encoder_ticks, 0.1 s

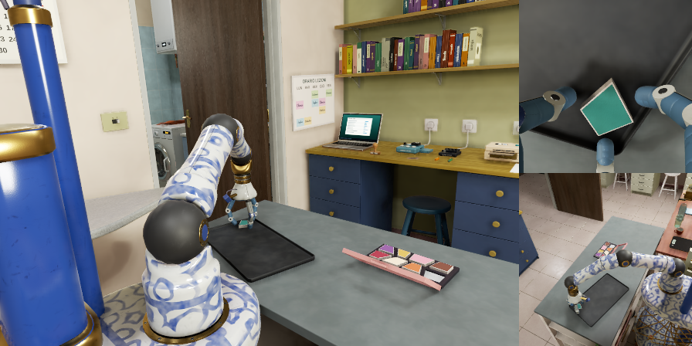R joints -33 61 7 56 -7 62 -29, 560 366 20, 1 1 -100, 37 93 1, 62, tips 0 -39 147, 34 20 147, -34 19 146. Torso joints 477. Base. Camera -246 -517 506, 69 68 -25, 69 -72 -6
1676,2747,2131,2687,1969,2755,1723,62,0,-39,147,34,20,147,-34,19,146,477,0,0,2048

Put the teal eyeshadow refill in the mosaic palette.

1675,2746,2131,2690,1969,2753,1724,40,0,-27,147,23,14,147,-24,14,146,477,0,0,2048
